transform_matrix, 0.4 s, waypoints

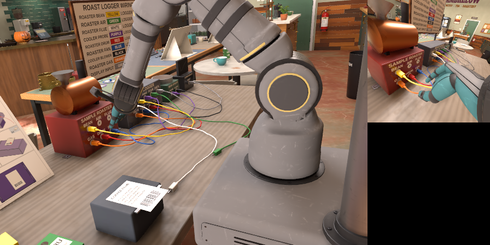R 578 -128 128, 57 8 -82, 22 -97 6, 14, tips 12 21 104, 13 59 106, 5 36 62. Base. Camera 0 523 448, 43 -82 -37, -90 -43 -8
matrix: 0.791 0.221 0.571 0.578 0.216 -0.973 0.076 -0.128 0.573 0.063 -0.817 0.128; gripper: 0.014; thumb: 0.012 0.021 0.104; index: 0.013 0.059 0.106; middle: 0.005 0.036 0.062
base: 0.000 0.000 0.000

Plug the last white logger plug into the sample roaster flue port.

matrix: 0.593 0.645 0.482 0.466 0.557 -0.761 0.333 -0.112 0.582 0.071 -0.810 0.102; thumb: 0.013 0.020 0.105; index: 0.013 0.058 0.106; middle: 0.005 0.037 0.062
